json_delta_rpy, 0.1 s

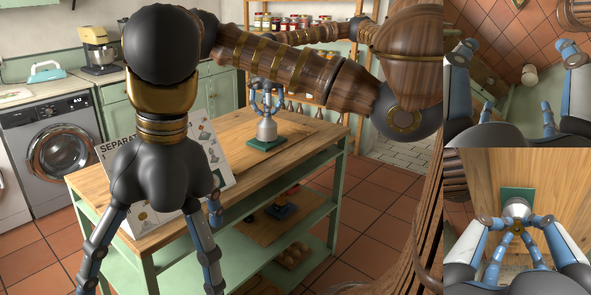R 575 -370 984, 0 0 -100, 44 -90 1, 29, tips 0 -25 178, 24 0 179, 0 24 178, -24 0 179. L 374 637 1157, 13 7 -99, -30 -95 -10, 195, tips 0 110 179, 110 0 179, 0 -110 179, -110 0 179. Base. Camera 119 910 1491, 42 -79 -44, -89 -45 -6

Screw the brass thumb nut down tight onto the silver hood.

{"right": {"position": {"x": -0.3, "y": -0.7, "z": -0.4}, "rotation": {"roll": -0.1, "pitch": 0.0, "yaw": -10.3}, "grip": 0.07, "thumb": {"thumb_x": 0.0, "thumb_y": -3.1, "thumb_z": 1.7}, "index": {"index_x": 1.7, "index_y": 1.3, "index_z": 1.7}, "middle": {"middle_x": -0.1, "middle_y": 2.8, "middle_z": 1.8}, "ring": {"ring_x": -3.6, "ring_y": -0.5, "ring_z": 2.7}}}
